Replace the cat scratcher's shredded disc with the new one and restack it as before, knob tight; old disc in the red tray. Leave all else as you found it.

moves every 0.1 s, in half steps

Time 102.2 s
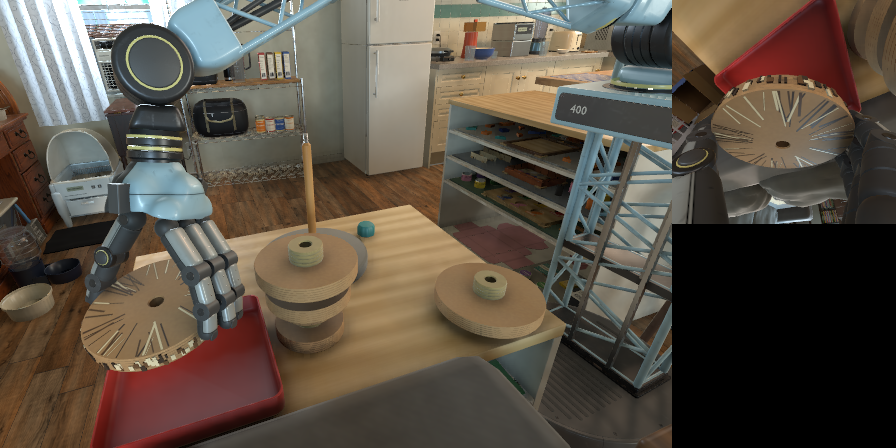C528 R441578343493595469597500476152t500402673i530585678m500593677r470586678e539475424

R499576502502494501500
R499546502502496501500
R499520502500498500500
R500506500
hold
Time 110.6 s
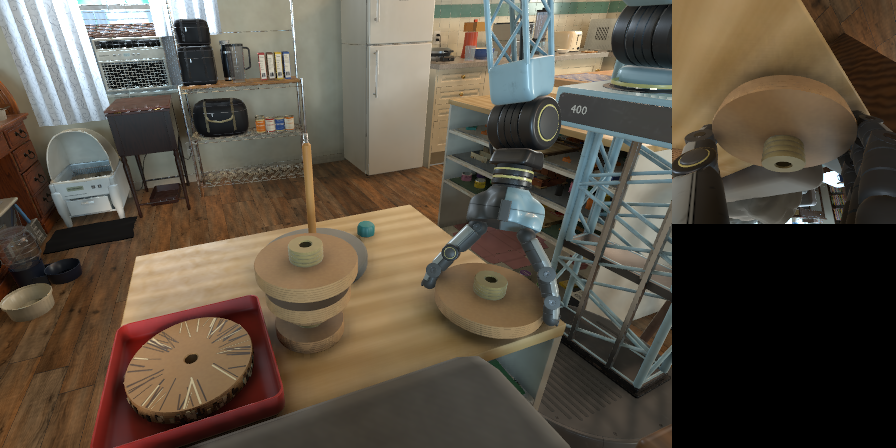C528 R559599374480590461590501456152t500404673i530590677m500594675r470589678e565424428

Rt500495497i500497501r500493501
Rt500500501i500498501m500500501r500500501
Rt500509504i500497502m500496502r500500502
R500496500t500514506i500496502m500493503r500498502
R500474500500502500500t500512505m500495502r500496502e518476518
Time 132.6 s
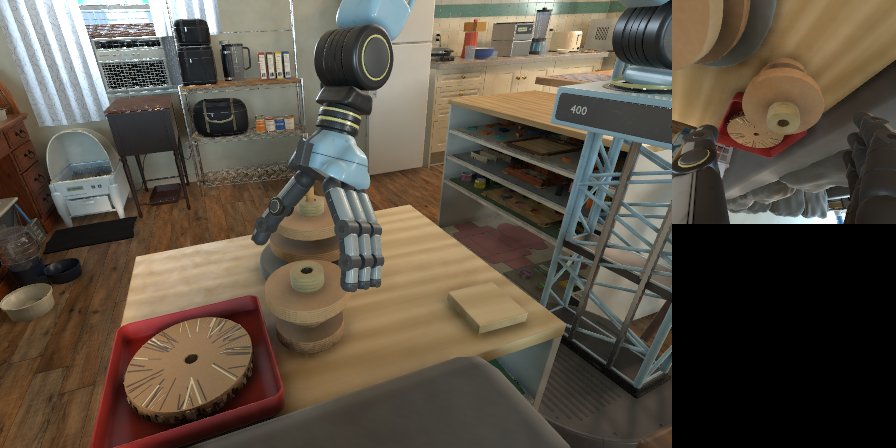C528 R486572365473590465579500438152t500400672i530597674m500597674r470597674e561425445

R502520501t500503502i500499501m500499501r500499501
R501540502t500506504i500495503m500496503r500496503
R501556502t500509504i500492504m500492504r500492504
R499552502i500492503m500490503r500490503
R499542502m500494502r500494502
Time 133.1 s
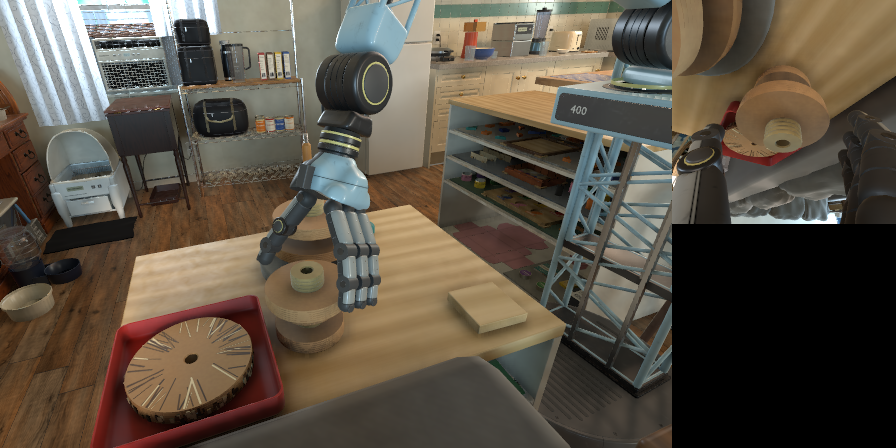C528 R486581365474590465579499439152t500408676i530591677m500590678r470590678e557430443

R499530502t500500499i500496501m500497501r500496501
R500516500t500499500i500497500m500498500r500498500
R502508501t500500499
Rt500503500
Rt500504501i500499500r500499500
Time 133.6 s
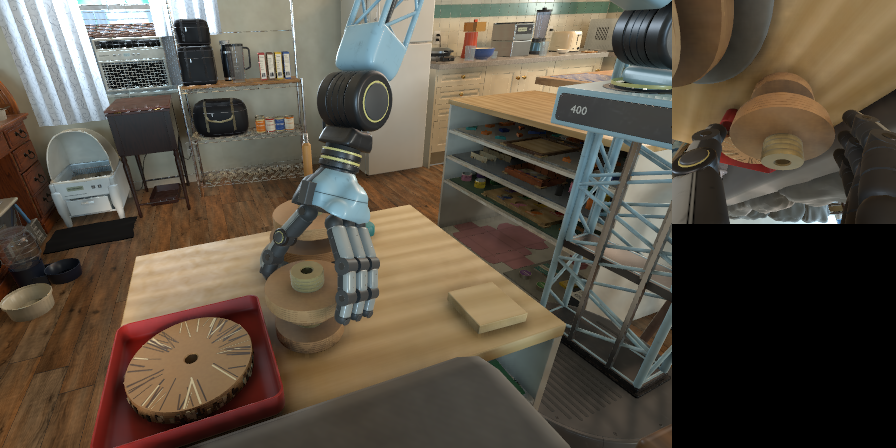C528 R486586365473590465579500439152t500410676i530586678m500586678r470585678e556433441

Rt500501500r500500499
Rt500501500r500501500
Rr500501500
Rt500503500i500497500m500497500r500496500
Rt500506500i500493500m500493500r500492500
Rt500509500i500491500m500490500r500490500
Rt500510500i500490500m500490500r500490500
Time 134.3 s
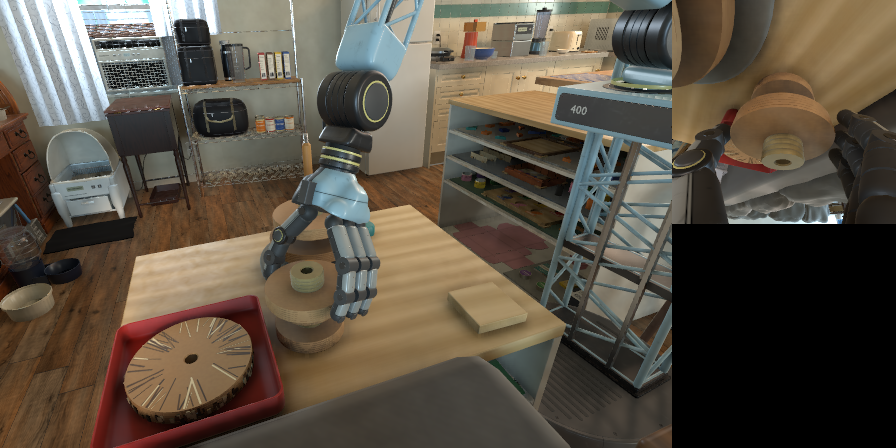C528 R486586365473590465579500439134t500419676i530577678m500577678r470577678e556433441

Rt500509500i500490500m500490500r500489500
Rt500507500i500489500m500489500r500489500
Ri500489500m500495500r500489500
Rt500494500i500489500m500502500r500489500
Rt500499500i500501500m500499500r500501500
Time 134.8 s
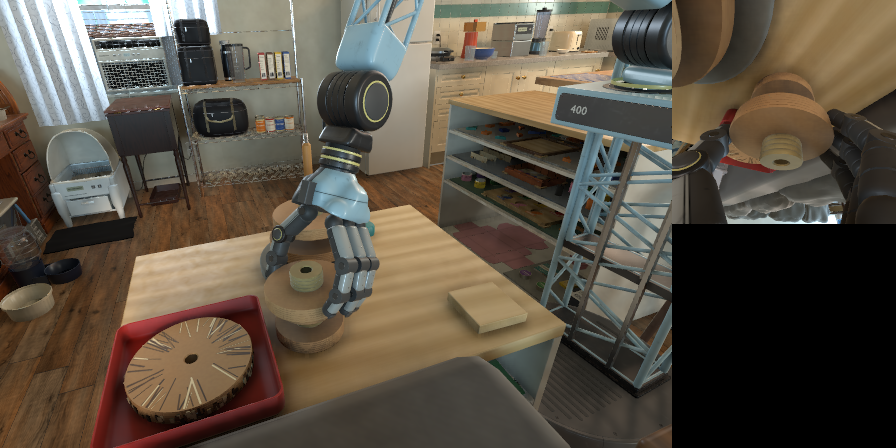C528 R486586365473590465579500439128t500420676i530562678m500571678r470563678e556433441

Rt500506501i500502500m500496500r500500501
Rt500514502i500501500m500493501r500500501
Rt500515502i500495500m500493501r500496500
R500486500r500494500
R500458500t500514501i500492500m500488501r500491500
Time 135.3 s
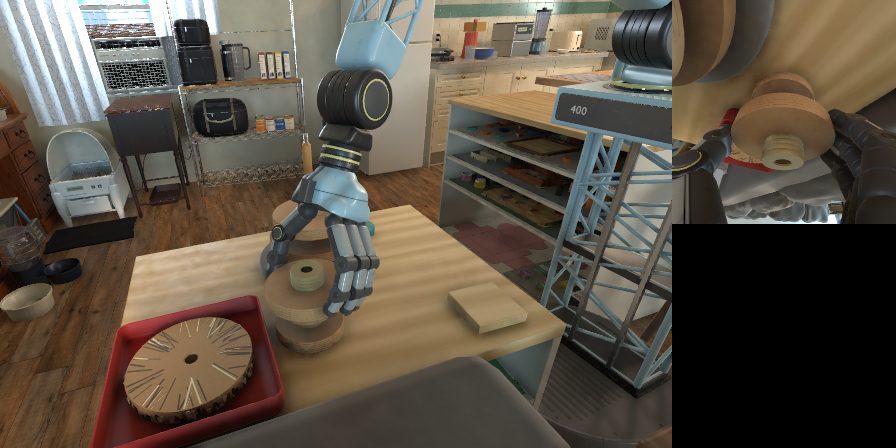C528 R486584365473590465579500438122t500425676i530564678m500570678r470565678e556432441

R500426500
R502402499
R501390502
R500386508
R498388520
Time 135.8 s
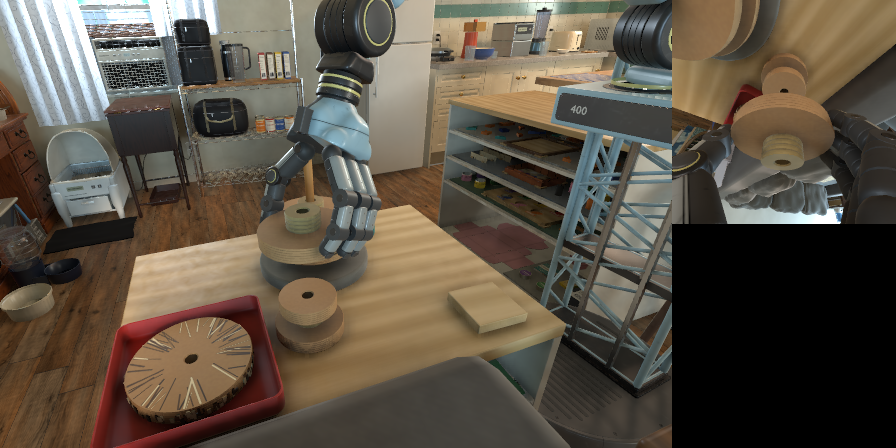C528 R487559367473590465579500438121t500425676i530563678m500569678r470564678e566420449

R498394537500500500500
R498404556
R499416575
R498430587
R497442597
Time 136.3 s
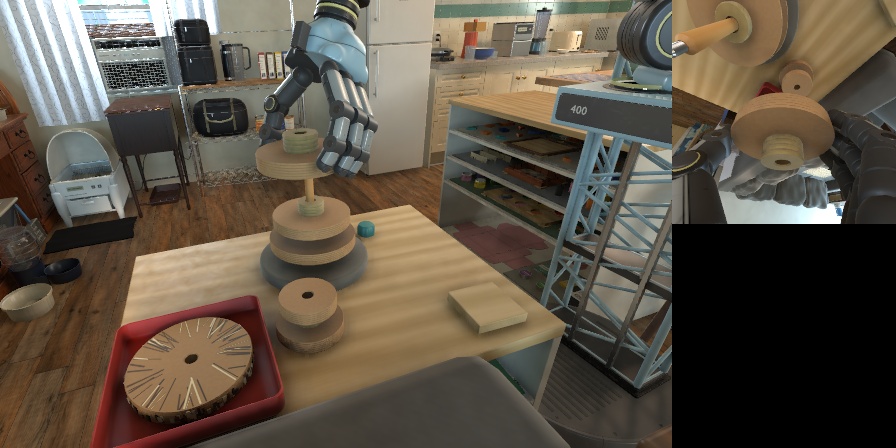C528 R486537383472590466579500438121t500425676i530563678m500569678r470564678e578409465

R497452603
R498458608
R497470605
R496486599
R498506579
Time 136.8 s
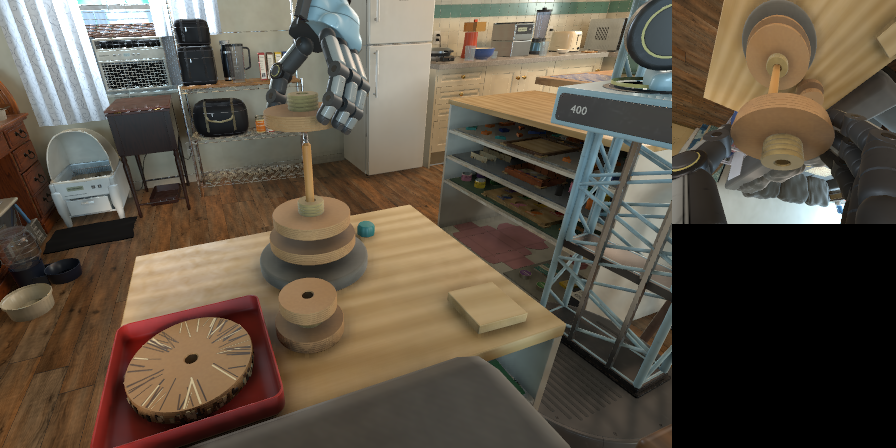C528 R485530409473590465579500438121t500425676i530563678m500569678r470564678e588407484

R498526549
R500530523
R500520506
hold
hold
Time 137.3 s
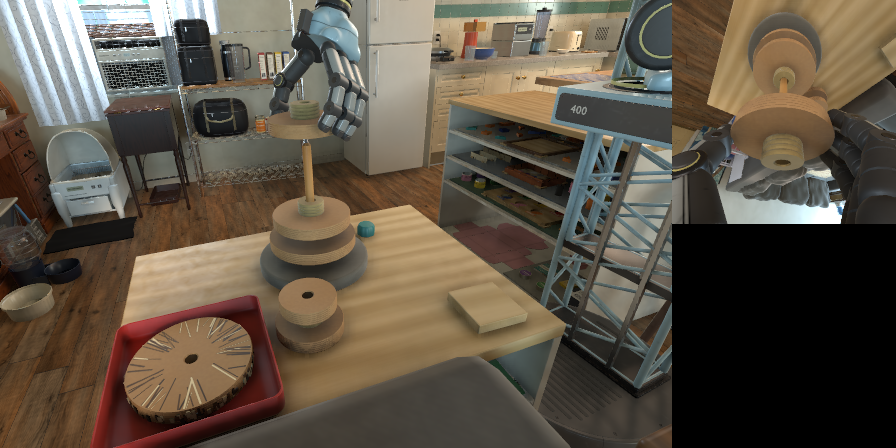C528 R485534414473590465579500438121t500425676i530563678m500569678r470564678e587409488

R500500500
hold
hold
R500500500
R498504499
R498508501
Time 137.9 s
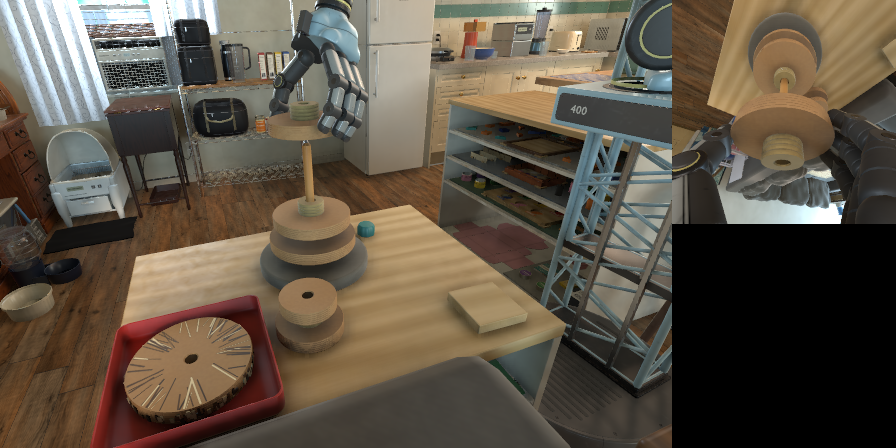C528 R485535414473590466579500438121t500425676i530563678m500569678r470564678e587409488

R500510500
R500512500
R501512498
R500512500
R500510500
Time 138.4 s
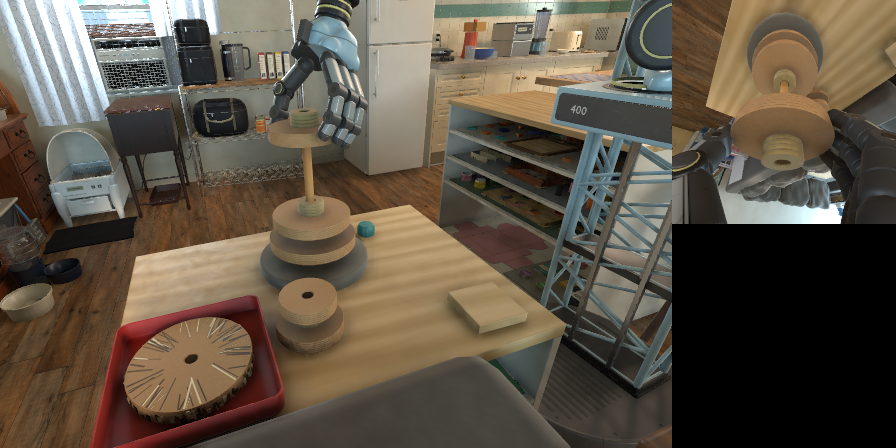C528 R485538414473590466579500438121t500425676i530563678m500569678r470564678e586410488

R502510501
R500512500
R499512502
R499512502
R502510501
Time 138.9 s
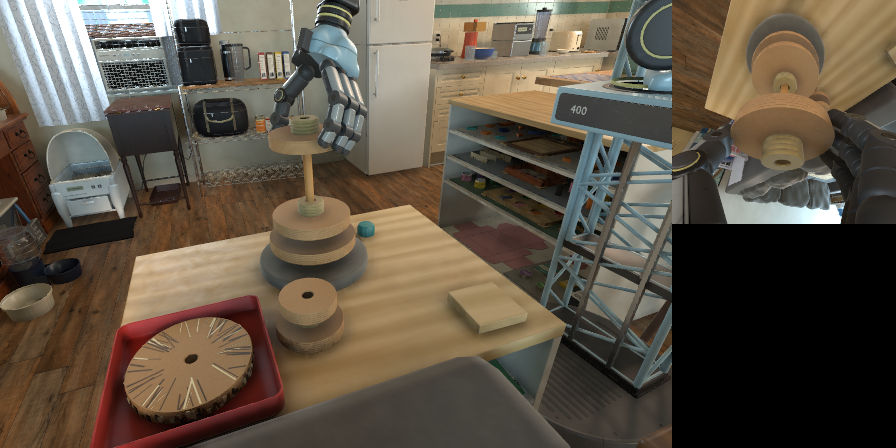C528 R485541414473590465579500438121t500425676i530563678m500569678r470564678e584411488

R502510499
R500510500
hold
R500502500
hold
hold
